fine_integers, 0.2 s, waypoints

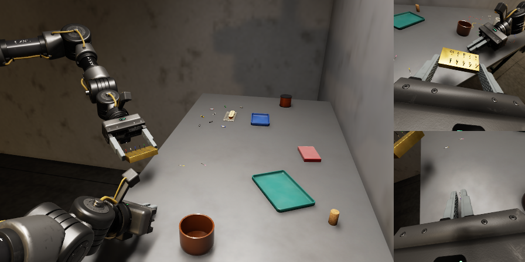R 479 -335 16, 66 56 -50, 64 -76 0, 8. L 508 -172 83, 12 -93 -34, -99 -13 0, 80. Camera 334 -880 472, 40 81 -42, 89 -45 -1
47859,-33515,1633,-23128,-8478,-13332,800,50833,-17235,8313,15797,-13773,11000,7983

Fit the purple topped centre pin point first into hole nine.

47868,-33506,1433,-23172,-8413,-13365,900,50823,-17207,8475,15821,-13764,10994,6982
